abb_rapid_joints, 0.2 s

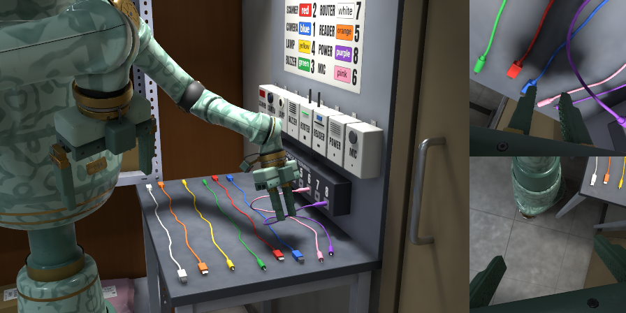R joints 75 59 -69 114 -114 116 -142, 358 -232 1165, -24 26 -93, 39 91 15, 110. L joints 18 46 -34 96 67 -76 23, 445 310 905, 31 -15 -94, 44 90 0, 29. Torso joints 481. Base. Camera 766 -740 1394, -38 88 -30, 92 39 -2
T_ROB_R: MoveAbsJ [75.1,59.2,-69.4,113.8,-113.8,116.2,-141.9], vmax, fine, tool0;
T_ROB_R: g_MoveTo 110.0;
T_ROB_L: MoveAbsJ [17.6,45.9,-34.1,96.0,66.8,-75.8,23.4], vmax, fine, tool0;
T_ROB_L: g_MoveTo 28.8;
Set_torso [481.0];
Set_base [0.0,0.0,0.0];

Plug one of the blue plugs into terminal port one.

T_ROB_L: MoveAbsJ [22.3,42.4,-37.4,89.7,71.6,-74.5,6.9], vmax, fine, tool0;
Set_base [0.1,-0.2,0.0];
